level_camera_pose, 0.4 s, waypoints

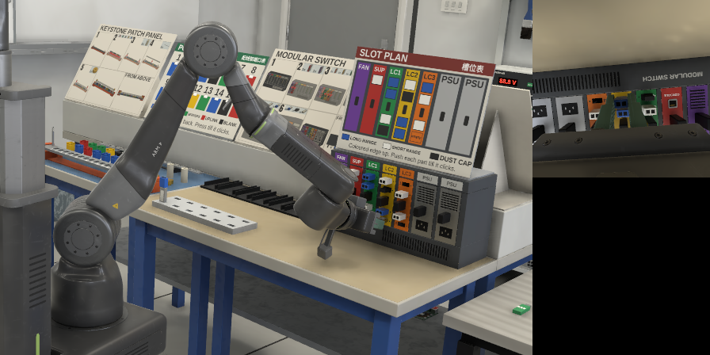R 273 511 1719, 63 32 70, -74 0 67, 18. Base. Camera 574, 2 24 97, 100 -7 0
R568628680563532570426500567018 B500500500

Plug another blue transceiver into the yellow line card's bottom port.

R570628682563532570426500567000
